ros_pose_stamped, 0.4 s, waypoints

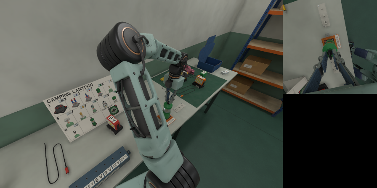R 398 -258 191, 0 -1 -100, -96 -29 0, 20. Base. Camera -3 103 691, 69 -28 -66, -38 -92 0
pose: {position: {x: 0.3981, y: -0.2580, z: 0.1908}, orientation: {x: 0.802, y: -0.597, z: 0.004, w: 0.005}}
gripper: {position: 0.0200}
base: {forward: 0.0000, left: 0.0000, turn_left: 0.000}

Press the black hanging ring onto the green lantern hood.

pose: {position: {x: 0.3966, y: -0.2581, z: 0.2073}, orientation: {x: 0.802, y: -0.597, z: 0.005, w: 0.006}}
gripper: {position: 0.0600}
base: {forward: 0.0000, left: -0.0001, turn_left: 0.000}
